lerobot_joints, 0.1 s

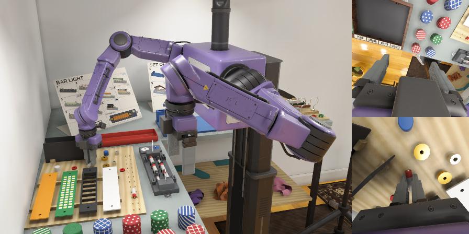R joints 107 26 33 90 -54 -51 8, 517 -203 843, 0 0 -100, -79 61 0, 13. L joints 153 102 51 124 -17 -157 95, 350 422 1132, 0 0 -100, 0 -100 0, 94. Torso joints 817. Base. Camera 613 1155 1540, -30 -88 -36, -94 33 -1
{"right_j1.pos": 107.0, "right_j2.pos": 25.5, "right_j3.pos": 33.5, "right_j4.pos": 90.0, "right_j5.pos": -54.2, "right_j6.pos": -50.7, "right_j7.pos": 7.8, "right_grip.pos": 13, "left_j1.pos": 153.5, "left_j2.pos": 101.5, "left_j3.pos": 51.4, "left_j4.pos": 124.0, "left_j5.pos": -17.3, "left_j6.pos": -156.8, "left_j7.pos": 95.4, "left_grip.pos": 100, "t1.pos": 817.0, "forward.pos": 0.0, "left.pos": 0.0, "turn_left.pos": 0.0}

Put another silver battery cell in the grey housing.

{"right_j1.pos": 107.6, "right_j2.pos": 25.7, "right_j3.pos": 33.5, "right_j4.pos": 90.4, "right_j5.pos": -53.9, "right_j6.pos": -51.0, "right_j7.pos": 7.8, "right_grip.pos": 0, "left_j1.pos": 153.4, "left_j2.pos": 101.5, "left_j3.pos": 51.4, "left_j4.pos": 124.0, "left_j5.pos": -17.3, "left_j6.pos": -156.8, "left_j7.pos": 95.4, "left_grip.pos": 100, "t1.pos": 817.0, "forward.pos": 0.0, "left.pos": 0.0, "turn_left.pos": 0.0}
